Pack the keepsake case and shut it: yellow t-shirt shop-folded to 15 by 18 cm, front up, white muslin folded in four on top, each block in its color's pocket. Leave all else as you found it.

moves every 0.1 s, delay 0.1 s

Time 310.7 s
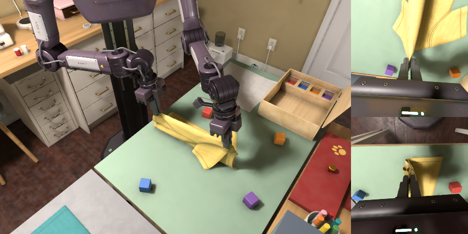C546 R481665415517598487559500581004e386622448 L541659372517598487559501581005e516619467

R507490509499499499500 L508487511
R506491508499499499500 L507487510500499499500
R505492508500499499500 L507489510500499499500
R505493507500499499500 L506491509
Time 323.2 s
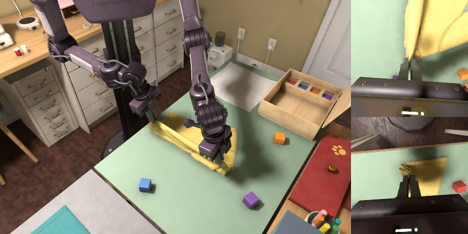C546 R478672411523597499562486577004e392622463 L534671364523597500561486578005e517613454

R495507495502500499500 L493509494501500499500
R494508495502500499500 L493509494502500499500
R493508494502500498500 L493508493502500498500
R492508493501500498500 L492508492501500498500
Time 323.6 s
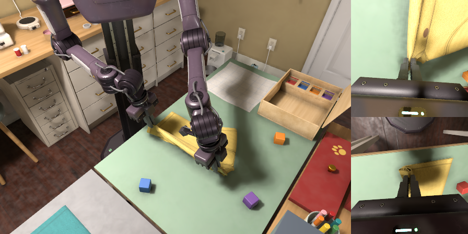C546 R475676409525597502562483577004e394621466 L531676360525597502561482577005e515611449

R493507493501500498500 L492507492501500498500
R493507492501500498500 L492507493501500498500
R493506493501500498500 L493506493501500498500
R493506493501500498500 L493505494
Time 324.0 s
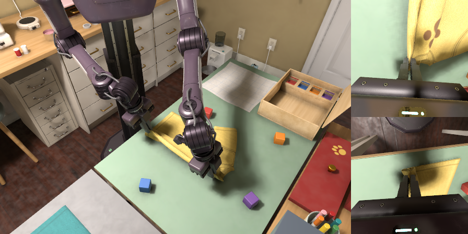C546 R472679405528596504561479576004e397621468 L528680357528596504561479576005e513607443

R493505493 L493504493500500498500
R492505493500499499500 L493504493500499498500
R492504493500499499500 L493503493
R493504494501500498500 L493503494500500499500
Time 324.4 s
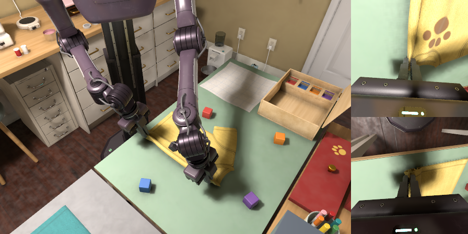C546 R469682402530595505560477577004e400620469 L525682353530595506560476577005e509602436

R494503495 L494502495
R496502496e502502494 L495501497500500499500
R498501498e500502492 L497500499
R498500499e501501495
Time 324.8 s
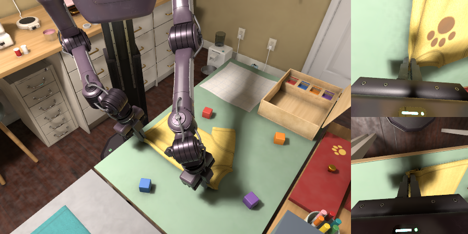C546 R467684399532595506559475577004e402621468 L523684350532595506559475577005e506597431

Re501500497 L500499502500500500500
hold
hold
hold
